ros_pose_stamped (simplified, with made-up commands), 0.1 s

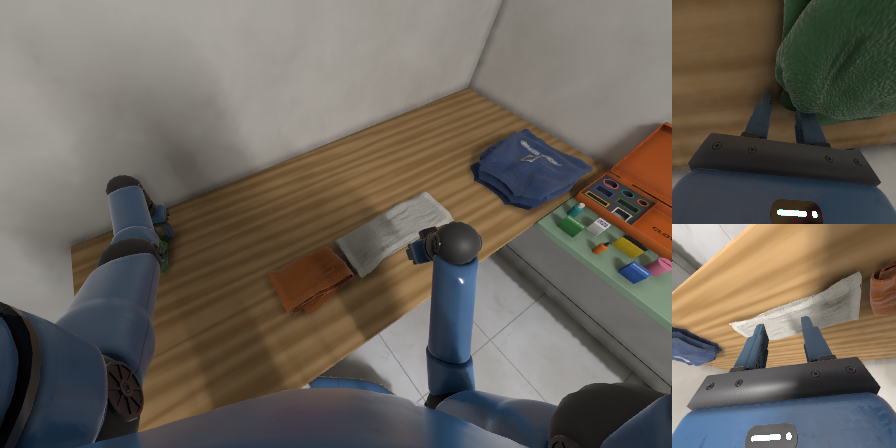R 463 -198 962, 44 -1 -90, -27 95 -14, 48. L 568 602 818, 1 7 -100, -30 95 6, 35. Base. Head 3 54. Camera 103 4 1573, 58 3 -81, 5 -100 0
right_pose: {position: {x: 0.4631, y: -0.1978, z: 0.9617}, orientation: {x: -0.149, y: 0.963, z: -0.037, w: 0.222}}
right_gripper: {position: 0.0478}
left_pose: {position: {x: 0.5679, y: 0.6016, z: 0.8183}, orientation: {x: -0.152, y: 0.988, z: 0.032, w: 0.009}}
left_gripper: {position: 0.0350}
base: {forward: 0.0000, left: 0.0000, turn_left: 0.000}
head: {pan: 0.051, tilt: 0.950}

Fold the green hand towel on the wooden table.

right_pose: {position: {x: 0.4633, y: -0.1977, z: 0.9615}, orientation: {x: -0.149, y: 0.963, z: -0.037, w: 0.222}}
left_pose: {position: {x: 0.5680, y: 0.6016, z: 0.8140}, orientation: {x: -0.152, y: 0.988, z: 0.032, w: 0.009}}
base: {forward: -0.0001, left: -0.0002, turn_left: 0.000}
head: {pan: 0.050, tilt: 0.950}
